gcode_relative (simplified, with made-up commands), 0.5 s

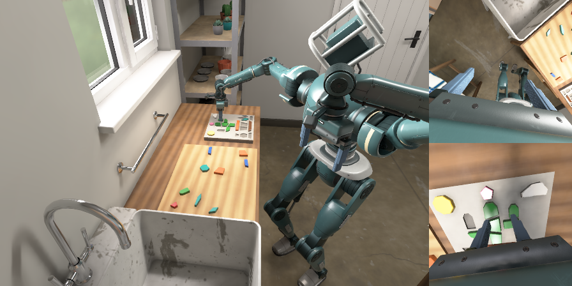R 223 -655 73, -1 -1 -100, -49 -87 1, 44. L 381 239 451, 0 0 -100, 0 -100 0, 110. Base. Camera 867 614 887, -35 -74 -58, -90 44 -3

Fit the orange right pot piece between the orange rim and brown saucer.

T1 G91 G1 X52.8 Y99.6 Z-0.1 A0.2 B-0.1 C19.4 S43.8
